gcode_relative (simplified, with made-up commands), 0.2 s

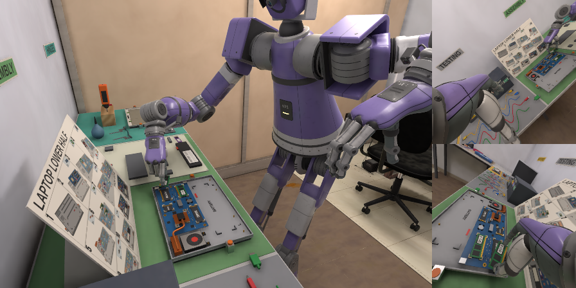R 453 -148 66, -4 3 -100, 54 84 0, 30, tips 15 15 125, 15 76 125, 7 44 63, -10 43 57. L 324 381 317, 0 0 -100, -90 44 0, 96, tips 15 12 123, 21 -106 124, 4 -106 125, -13 -107 122. Base. Camera 750 538 528, -54 -72 -43, -80 60 -1

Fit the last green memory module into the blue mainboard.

T1 G91 G1 X7.0 Y14.0 Z-6.5 A0.1 B-0.3 C8.2 S14.7
